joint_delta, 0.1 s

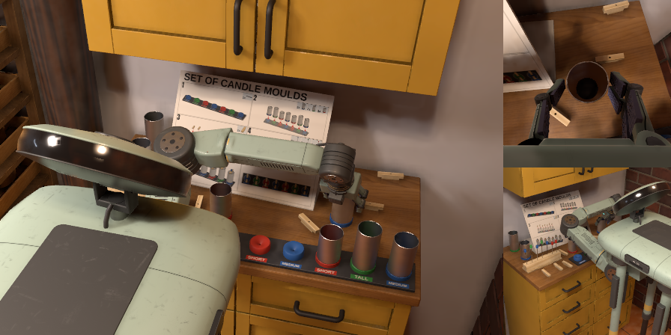R joints -14 110 77 108 102 93 -85, 682 -337 79, 56 -10 -82, -17 -99 0, 74. Torso joints 610. Camera -478 -339 1017, 78 16 -60, 22 -97 3

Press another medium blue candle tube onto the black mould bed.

R501498505492506494507500
